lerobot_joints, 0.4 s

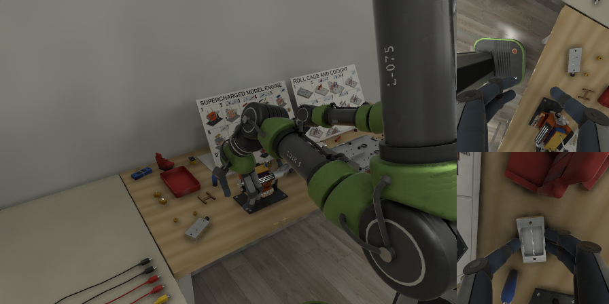R joints 17 -14 88 19 -36 151, 403 -295 797, 0 0 -100, -100 -1 0, 35, tips 0 -27 146, 12 25 147, -12 25 147. L joints -28 -29 125 -19 -60 -150, 321 126 952, 0 0 -100, 100 -4 0, 51, tips 0 35 145, 12 -33 147, -12 -34 147. Torso joints 782. Base. Camera -36 601 1421, 55 -68 -50, -79 -61 -3
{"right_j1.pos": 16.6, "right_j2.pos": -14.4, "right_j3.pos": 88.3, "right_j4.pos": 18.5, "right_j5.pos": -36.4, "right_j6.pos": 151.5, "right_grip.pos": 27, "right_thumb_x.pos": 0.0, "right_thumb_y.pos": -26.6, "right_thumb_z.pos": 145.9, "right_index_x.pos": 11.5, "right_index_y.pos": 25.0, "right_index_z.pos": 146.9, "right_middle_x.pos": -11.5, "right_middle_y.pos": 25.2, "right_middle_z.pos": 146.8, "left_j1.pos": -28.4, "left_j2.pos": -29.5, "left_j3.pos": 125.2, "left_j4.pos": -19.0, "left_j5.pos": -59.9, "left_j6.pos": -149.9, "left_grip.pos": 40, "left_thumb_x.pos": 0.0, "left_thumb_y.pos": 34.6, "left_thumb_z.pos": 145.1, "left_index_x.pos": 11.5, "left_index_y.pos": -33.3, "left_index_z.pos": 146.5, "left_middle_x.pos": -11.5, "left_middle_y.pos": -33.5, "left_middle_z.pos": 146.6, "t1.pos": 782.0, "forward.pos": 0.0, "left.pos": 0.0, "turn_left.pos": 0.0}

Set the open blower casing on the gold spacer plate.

{"right_j1.pos": 16.7, "right_j2.pos": -14.9, "right_j3.pos": 90.1, "right_j4.pos": 17.9, "right_j5.pos": -37.9, "right_j6.pos": 152.1, "right_grip.pos": 13, "right_thumb_x.pos": 0.0, "right_thumb_y.pos": 4.0, "right_thumb_z.pos": 131.9, "right_index_x.pos": 11.5, "right_index_y.pos": 1.2, "right_index_z.pos": 138.0, "right_middle_x.pos": -11.5, "right_middle_y.pos": 1.8, "right_middle_z.pos": 137.9, "left_j1.pos": -28.4, "left_j2.pos": -29.5, "left_j3.pos": 125.2, "left_j4.pos": -19.0, "left_j5.pos": -59.9, "left_j6.pos": -149.9, "left_grip.pos": 40, "left_thumb_x.pos": 0.0, "left_thumb_y.pos": 34.4, "left_thumb_z.pos": 145.0, "left_index_x.pos": 11.5, "left_index_y.pos": -33.0, "left_index_z.pos": 146.5, "left_middle_x.pos": -11.5, "left_middle_y.pos": -33.2, "left_middle_z.pos": 146.5, "t1.pos": 781.9, "forward.pos": 0.2, "left.pos": 0.0, "turn_left.pos": 0.0}
